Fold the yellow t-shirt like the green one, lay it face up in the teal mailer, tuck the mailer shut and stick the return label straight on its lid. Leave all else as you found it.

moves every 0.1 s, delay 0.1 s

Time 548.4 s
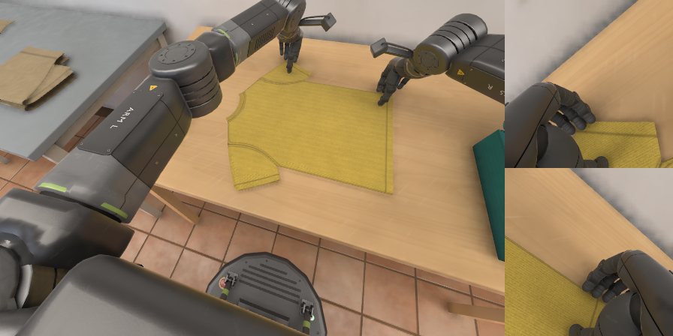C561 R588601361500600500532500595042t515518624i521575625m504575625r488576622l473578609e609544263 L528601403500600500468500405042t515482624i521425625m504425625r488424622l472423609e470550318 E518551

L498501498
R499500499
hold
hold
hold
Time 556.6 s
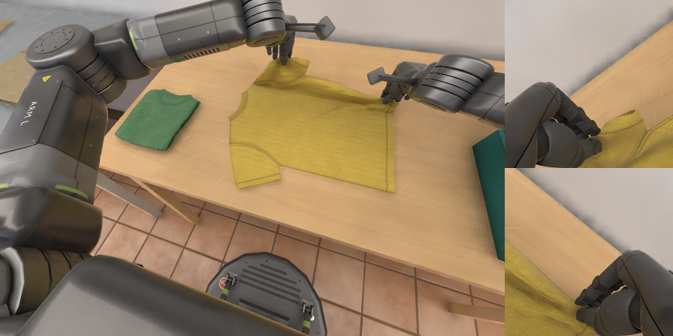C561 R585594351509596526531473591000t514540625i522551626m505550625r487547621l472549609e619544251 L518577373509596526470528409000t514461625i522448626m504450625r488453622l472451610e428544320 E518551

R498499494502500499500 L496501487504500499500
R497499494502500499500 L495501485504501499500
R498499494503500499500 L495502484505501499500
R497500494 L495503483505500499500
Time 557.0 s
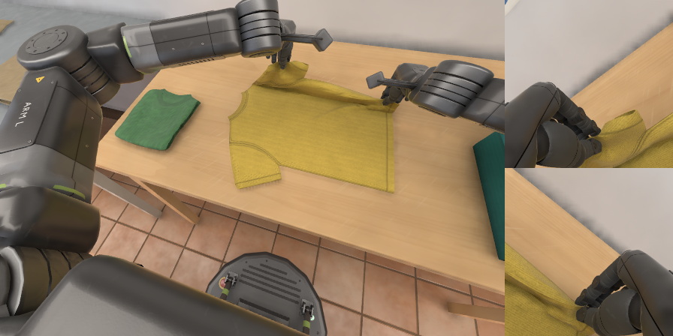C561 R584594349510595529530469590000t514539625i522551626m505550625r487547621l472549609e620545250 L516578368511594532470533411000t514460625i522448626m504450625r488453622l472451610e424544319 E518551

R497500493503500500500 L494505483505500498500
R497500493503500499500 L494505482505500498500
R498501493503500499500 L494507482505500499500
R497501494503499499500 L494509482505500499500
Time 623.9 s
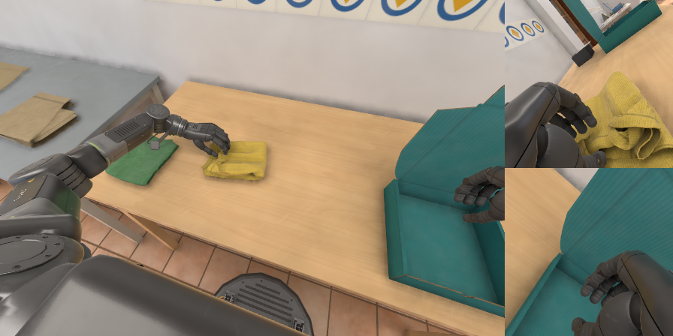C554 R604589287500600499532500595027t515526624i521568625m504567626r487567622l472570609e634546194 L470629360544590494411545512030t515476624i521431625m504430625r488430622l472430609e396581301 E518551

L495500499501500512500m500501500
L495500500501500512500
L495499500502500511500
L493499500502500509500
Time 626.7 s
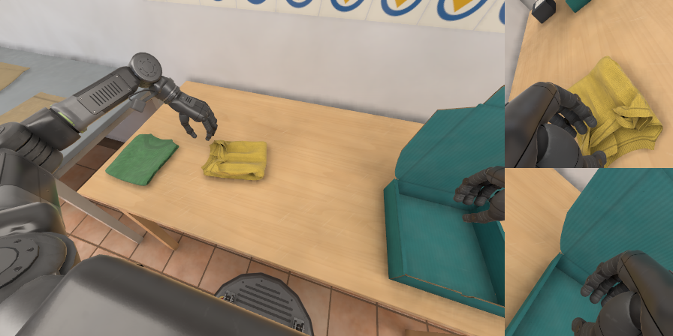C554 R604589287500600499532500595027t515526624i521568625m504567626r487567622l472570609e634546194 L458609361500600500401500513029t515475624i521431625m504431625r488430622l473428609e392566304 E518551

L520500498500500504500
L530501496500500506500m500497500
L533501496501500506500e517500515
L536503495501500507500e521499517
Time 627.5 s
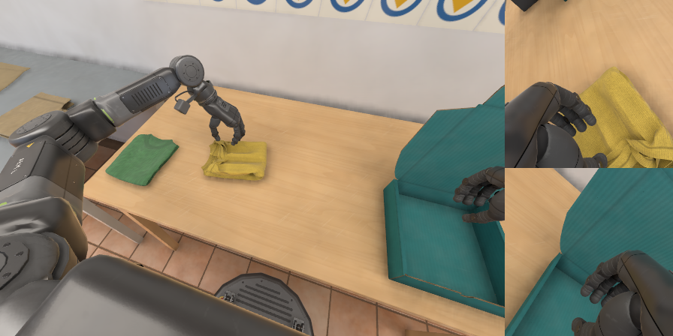C553 R604589287500600499532500595027t515526624i521568625m504567626r487567622l472570609e634546195 L480611358484599501402484513035t515478624i521428625m504428625r488427622l473426609e406567315 E518551

L538509495501500509500
L536512495501500510500
L534515495502500511500
L530517495502501511500
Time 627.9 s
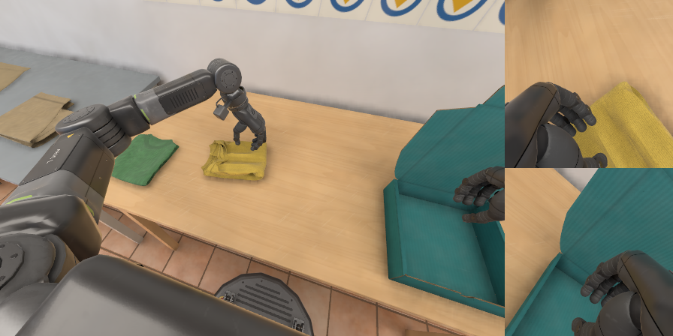C554 R604589287500600499532501595027t515526624i521568625m504567626r487567622l472570609e634546194 L497616356469595503406468512035t515478624i521428625m504428625r488427622l473426609e425569323 E518551

L528518495502501510500
L522517496501500509500e532501506
L518515497501500507500e527500504
L509509499
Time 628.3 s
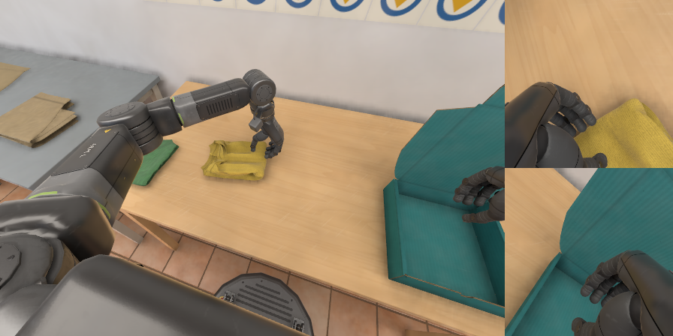C554 R604589287500600499532501595027t515526624i521568625m504567626r487567622l472570609e634546194 L507623354455589505412455512035t515478624i521428625m504428625r488427622l473426609e439569326 E518551

L503503499501500501500
hold
hold
hold
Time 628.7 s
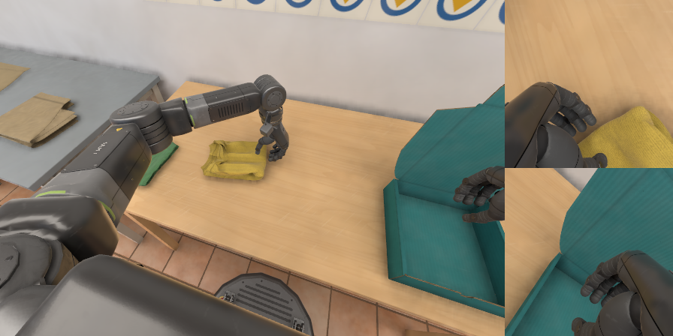C554 R604589287500600499532500595027t515526624i521568625m504567626r487567622l472570609e634546195 L509625354453588506413453512035t515478624i521428625m504428625r488427622l473426609e441570326 E518551

hold
L498499500
hold
L498499499
hold
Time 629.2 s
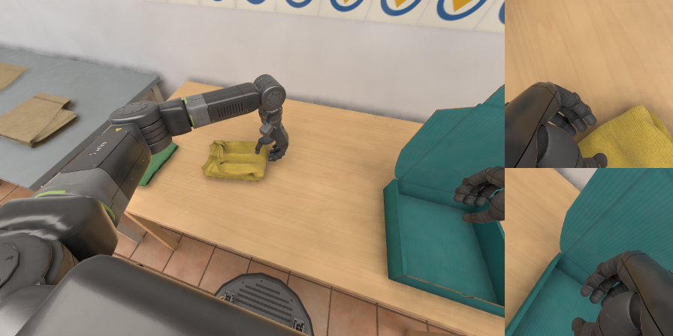C554 R604589287500600499532501595027t515526624i521568625m504567626r487567622l472570609e634546194 L509625354453588506413453512035t515478624i521428625m504428625r488427622l473426609e440570326 E518551

hold
hold
L498501500499500497500r500503500l500503500
L498502501499500493500t501493499i500503499m500502499
L497505501499500491500t500498500i500502500m500502500
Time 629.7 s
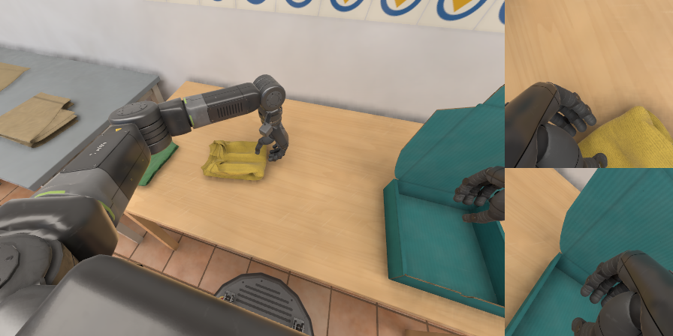C554 R604589287500600499532501595027t515526624i521568625m504567626r487567622l472570609e633546194 L509626354456589505411455512035t515478624i521428625m504428625r488429622l473427609e438571325 E518551

L498506501499500490500t500496500i500502500m500501500
L498509501499500489500t501487497i500507499m500504499
L498509501499500488500t500501500i500499500m500500501
L497511500498500488500t500494499i500503500m500503500
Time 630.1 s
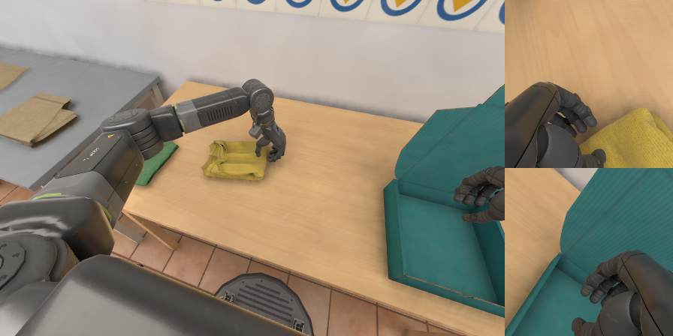C554 R604589287500600499532501595027t515526624i521568625m504567626r487567622l472570609e634546194 L509629354469595504406469513020t516468622i521434624m504431624r488430622l473428609e432575323 E518551

L497511500498500489500t499507502i500498501m500500501
L497510500499500490500
L497508500499500492500
L498505499
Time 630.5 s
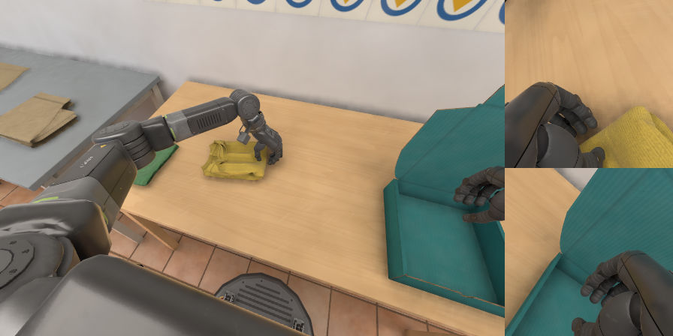C554 R604589287500600499532501595027t515526624i521568625m504567626r487567622l472570609e634546194 L509634355484599502402484513027t515473624i521432625m504431626r488430622l473428609e427580320 E518551

hold
Lt500501500
hold
Lt500502500
hold
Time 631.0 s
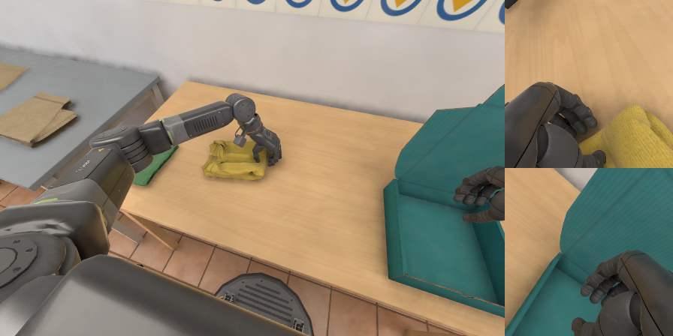C553 R604589287500600499532500595027t515526624i521568625m504567626r487567622l472570609e634546195 L509635354486599501402486513029t515476624i521432625m504431626r488430622l473428609e427580320 E518551

L499500500
L499501500
L499502500
Lt501500500i500499500
hold
Lm500499500
Lt500500501
Li500498501
hold
L498502500
hold
hold
Lt500500499i500497500
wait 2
Li500497501
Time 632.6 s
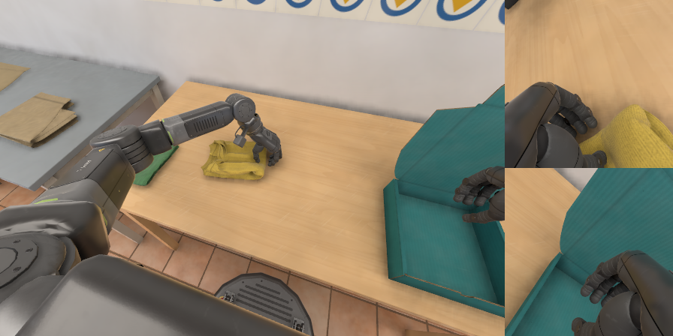C553 R604589287500600499532500595027t515526624i521568625m504567626r487567622l472570609e634546195 L509635355486599501402486514029t515475624i521432625m504431625r488430622l473428609e427580320 E518551

hold
Lt500497500i500502501m500504500r500505500l500504500
L497502500t500496500i500504500m500505500r500506500l500505500
L496502500501500501500i500505500m500505500r500506500l500505500
L495502500501500502500t500496500i500506500m500505500r500506500l500505500
L495501501500500503500i500505500m500505500r500506500l500505500
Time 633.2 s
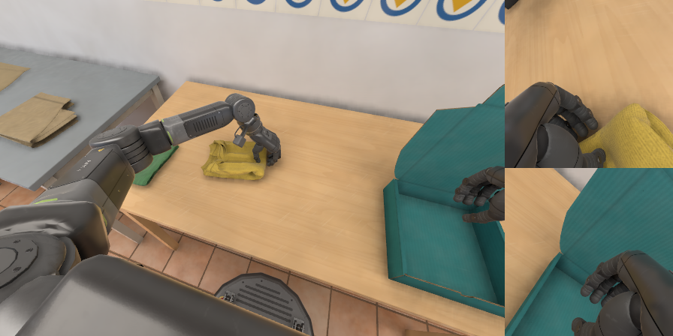C553 R604589287500600499532500595027t515526624i521568625m504567626r487567622l472570609e634546195 L509635355486599502402486513021t515472624i521436625m504436625r488437622l472434609e426580320 E518551

L495501501500500505500t500496500i500506500m500505500r500506500l500505500
L495501500501500506500t500497500i500506500m500505500r500506499l500505500
L496501499501500506500t500496500i500506500m500505500r500506499l500505500
L496501500501500507500t500496500i500506500m500506500r500506500l500505500
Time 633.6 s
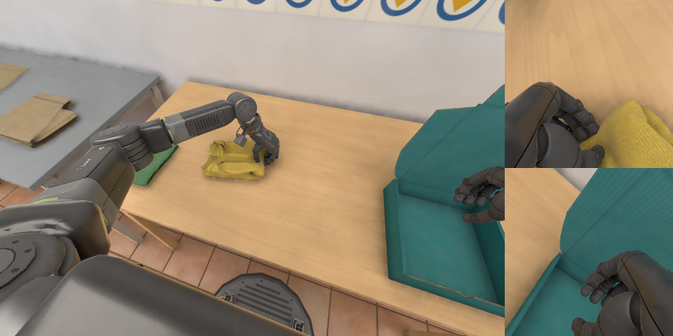C553 R604589287500600499532500595027t515526624i521568625m504567626r487567622l472570609e634546195 L507635355479598503403479513010t515468624i521443626m504442626r488444622l472440609e428579321 E518551

L496501500501500508500t500495500i500506500m500506500r500505500l500505500
L497500500501500507500t500495500i500507499m500506500r500505500l500505500
Lt500494500i500507498m500506499r500504500l500505500
L498500500500500501500t500493499m500506499r500503500l500505500
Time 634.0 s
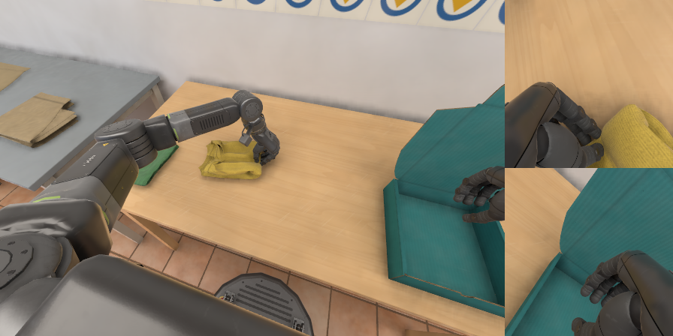C554 R604589287500600499532500595027t515526624i521568625m504567626r487567622l472570609e634546195 L506635355470595504406470513002t515466625i521449626m504449626r488451622l472447609e431577322 E518551

Lt500494498i499504499m500502499
Lt501481493i498510496m501505497
L499501500t503471488i498516493m501508496
Lt504465484i498518491m501509495
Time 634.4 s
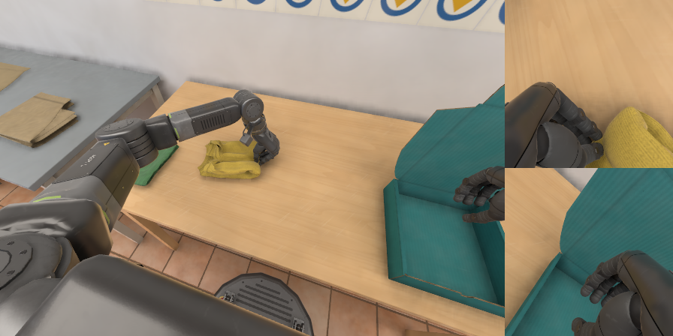C554 R604589287500600499532500595027t515526624i521568625m504567626r487567622l472570609e634546195 L506635355470595504406469513000t515465625i521451625m504451625r487453622l472451609e431577322 E518551

hold
Li500519491
Li498519491
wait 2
L498497499
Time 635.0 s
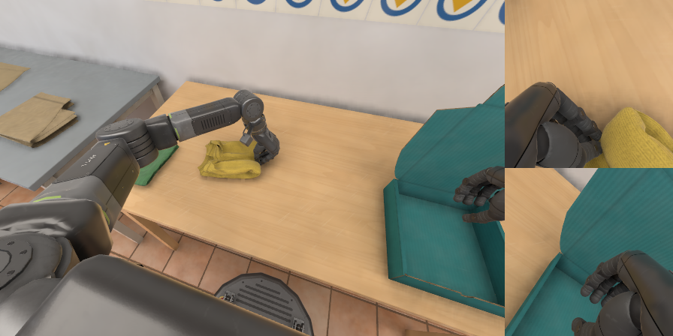C553 R604589287500600499532500595027t515526624i521568625m504567626r487567622l472570609e634546195 L506635355470595504406469513000t515463625i522450625m504451626r488453622l472451609e431577322 E518551

L497494499500500499500
L497491500500500498500
L496489500500500498500
L496487500500500497500
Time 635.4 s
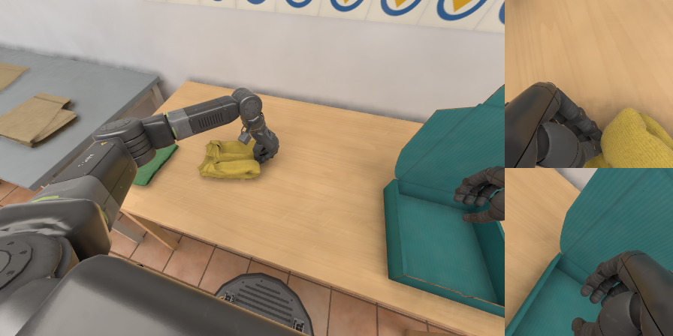C554 R604589287500600499532501595027t515526624i521568625m504567626r487567622l472570609e634546194 L505632355471596504405471513000t514462625i522451625m504451626r488453622l472451609e429576322 E518551

L496486500
L496487500499500498500
L496488500499500498500
L497490500500500498500
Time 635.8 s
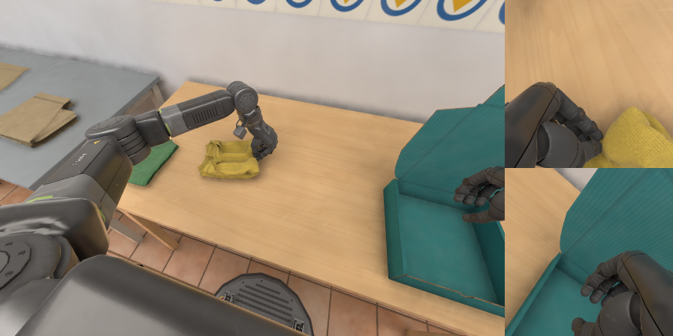C554 R604589287500600499532501595027t515526624i521568625m504567626r487567622l472570609e634546194 L504627355474597503404474513000t514462625i522451625m504451626r488453622l472451609e426575321 E518551

L498491500500500498500
hold
hold
hold
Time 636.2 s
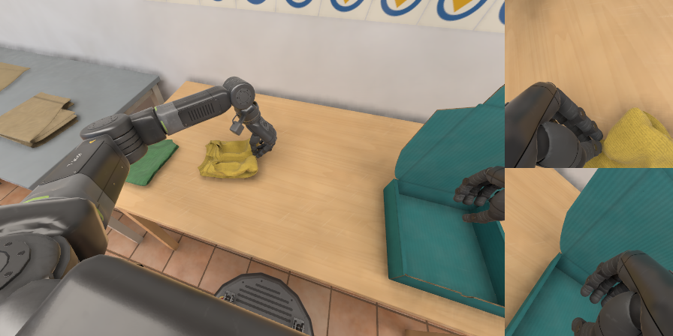C554 R604589287500600499532501595027t515526624i521568625m504567626r487567622l472570609e634546194 L503625355476597503404476513000t514462625i522451625m504451626r488453622l472451609e425574321 E518551

L499499500
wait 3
L501504499500500499500
L503510499500500498500
L504513499500499498500
L504512499500499498500
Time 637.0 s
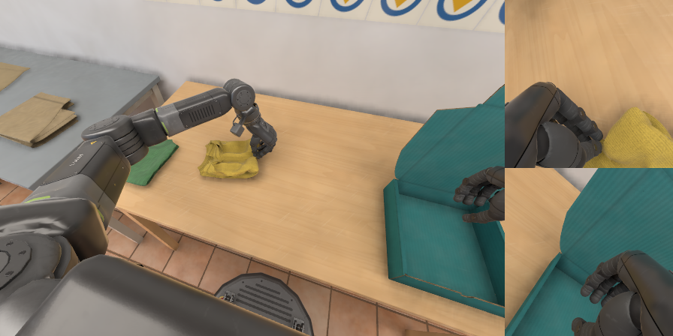C554 R604589287500600499532501595027t515526624i521568625m504567626r487567622l472570609e634546194 L504628355478597503403477513000t514462625i522451625m504451626r488453622l472451609e426576321 E518551

L503507499500500498500
hold
hold
hold
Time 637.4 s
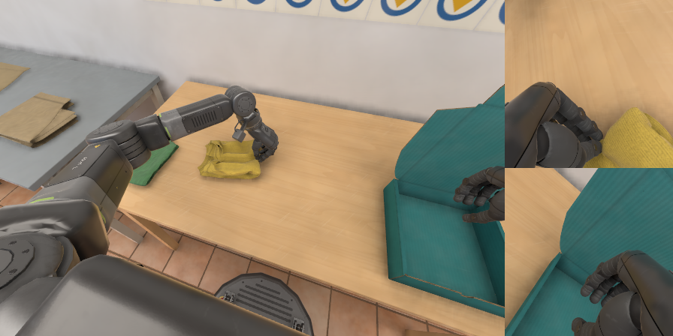C554 R604589287500600499532501595027t515526624i521568625m504567626r487567622l472570609e634546194 L506631355479598503403479513000t514462625i522451625m504451626r488453622l472451609e426578320 E518551

hold
Lt504472487i498515493m500507496r500498500l500498500
L499498500t502489495i499501499m500496499r500493500l499490501
Lt501509499i500485500m500487500r499482502l499483501
L499498500t501517501i501481500m501484500r500482500l500483500
L498498500500500498500t501519501i501481499m500487499
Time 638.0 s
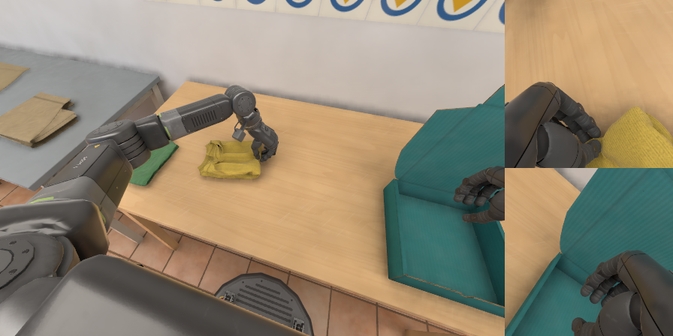C554 R604589287500600499532501595027t515526624i521568625m504567626r487567622l472570609e634546194 L506630355479598503403479513015t515468624i521438625m504439625r487437623l471435610e426577321 E518551

L497498500500500496500t500510501i500490500m500490500r501492499l501492499
L497498500500500495500t500502500i500497500r500495500l501495500
L497498499500501495500
L497498499499500495500
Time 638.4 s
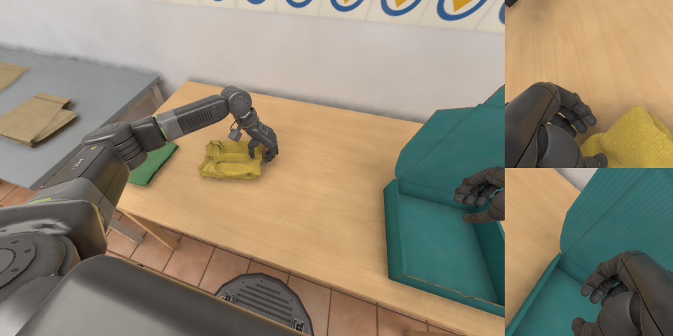C554 R604589287500600499532501595027t515526624i521568625m504567626r487567622l472570609e634546194 L505630355485599503402485513034t515478625i521429625m504429625r488429622l472427610e423578319 E518551

L496499500499500495500
L496498501499500495500
L496498500500500496500
L497499500
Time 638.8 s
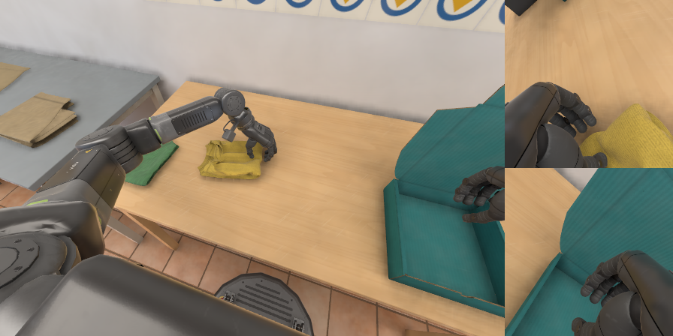C554 R604589287500600499532501595027t515526624i521568625m504567626r487567622l472570609e634546194 L504630355492600502401492513033t515477625i521429625m504429625r487429622l472427610e421579318 E518551

L498499500500500499500
hold
hold
L500502499500500499500
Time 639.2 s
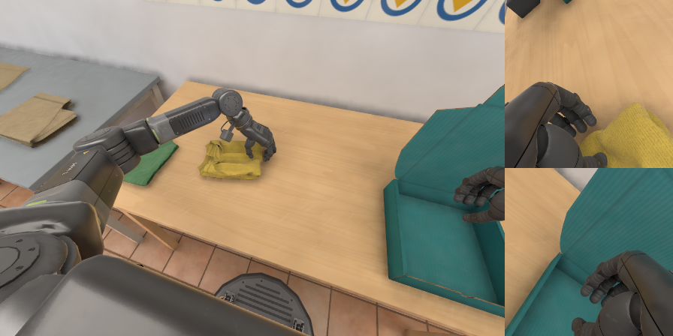C554 R604589287500600499532501595027t515526624i521568625m504567626r487567622l472570609e634546194 L504629355493600502401493513033t515477625i521429625m504429625r487429622l472427610e420580318 E518551

L501504499
L501506499499500498500
L501506499499500498500
L501507499499500498500
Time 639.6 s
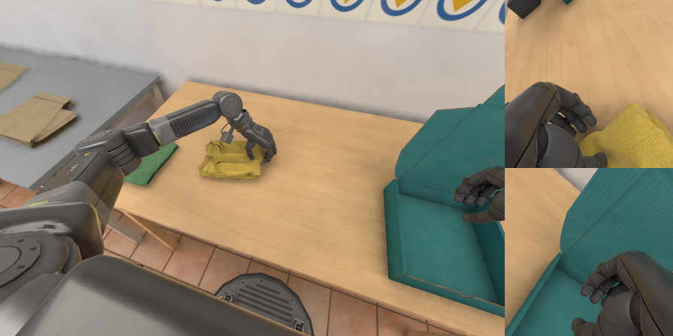C554 R604589287500600499532501595027t515526624i521568625m504567626r487567622l472570609e634546194 L504632355495600501401495513034t515477625i521429625m504429625r487429622l472427610e420581317 E518551

L501506499500500498500
L501505500500500498500
L500504500500500498500
hold
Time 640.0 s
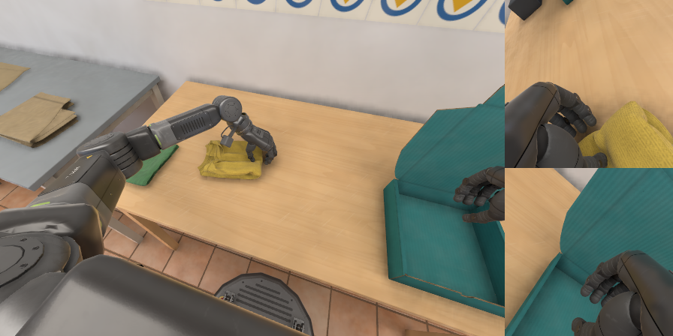C554 R604589287500600499532500595027t515526624i521568625m504567626r487567622l472570609e634546195 L505634355498600500401498513034t515478625i521429625m504429625r487429622l472427610e421583316 E518551

L499501499
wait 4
L499501500
L499502500
hold
hold
L500502500t501499499
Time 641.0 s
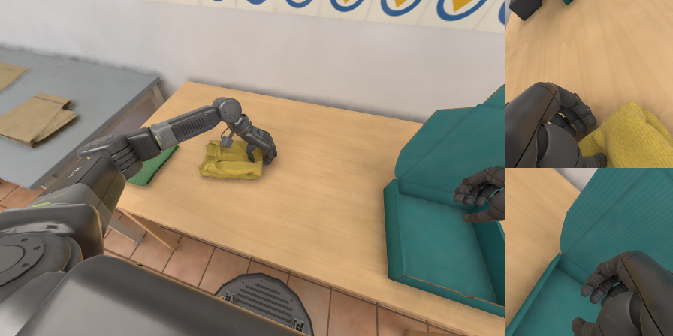C553 R604589287500600499532500595027t515526624i521568625m504567626r487567622l472570609e634546195 L505635355498600500401498513034t515478624i521429625m504429625r487429622l472427610e420583316 E518551

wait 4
L499502499t500499501
hold
hold
Lt501498500
hold
hold
L499502500t500494500i500505500m500505500r500506500l500504500
L498502500t500495500
